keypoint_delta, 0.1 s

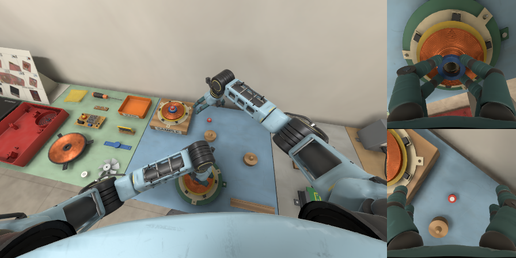R 81 556 508, -14 94 31, 92 0 40, 112, tips 19 -77 125, 19 77 125, -19 76 125, -19 -76 125. L 23 608 160, 0 100 0, 80 0 -60, 24, tips 20 20 130, 19 -21 130, -19 -21 130, -19 21 130. Base. Head -4 57. Camera 672, 0 84 54, 100 0 0

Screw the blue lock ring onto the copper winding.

R500500500i500500500m500501500r500499500 L499511500489500509513500491t499485494i502525490m502525489r502475489 B500500500 E501500
